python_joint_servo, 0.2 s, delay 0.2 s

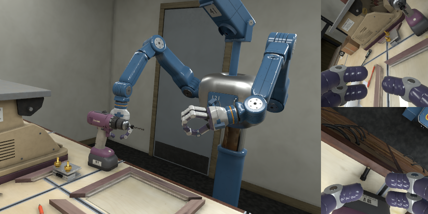R joints 143 26 101 -31 -38 -117, 545 -352 95, 7 0 -100, -57 82 -4, 24, tips 0 -21 130, 12 20 131, -12 20 130. L joints 141 5 99 94 -56 -102, 662 58 270, 46 -82 -33, -63 -4 -78, 15, tips 0 17 129, 12 -15 131, -12 -15 131. Torso joints 778. Camera 1344 440 475, -81 -56 -19, -58 81 8
right.servo_j([2.488, 0.448, 1.759, -0.545, -0.662, -2.048])
right.gripper.move(0.024)
right.move_thumb(0.000, -0.021, 0.130)
right.move_index(0.012, 0.020, 0.131)
right.move_middle(-0.012, 0.020, 0.130)
left.servo_j([2.465, 0.085, 1.724, 1.642, -0.971, -1.775])
left.gripper.move(0.015)
left.move_thumb(0.000, 0.017, 0.129)
left.move_index(0.012, -0.015, 0.131)
left.move_middle(-0.012, -0.015, 0.131)
torso.move(0.778)

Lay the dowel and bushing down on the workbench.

right.servo_j([2.533, 0.451, 1.774, -0.548, -0.699, -2.043])
left.servo_j([2.465, 0.084, 1.724, 1.643, -0.970, -1.776])
left.move_thumb(0.000, 0.017, 0.130)
left.move_index(0.012, -0.016, 0.131)
